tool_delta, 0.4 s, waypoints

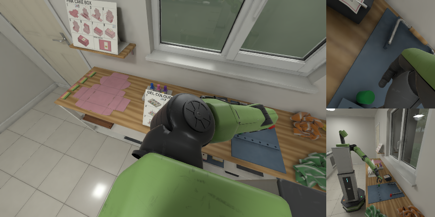R 584 725 314, 5 95 -31, 42 26 87, 24, tips 15 19 125, 15 74 125, 6 43 74, -10 40 66. Base. Head -72 56. Camera 1563, 0 83 56, 100 0 0

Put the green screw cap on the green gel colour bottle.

R505514549483474516499t500500500i500500500m500500500r500500500 B500500500
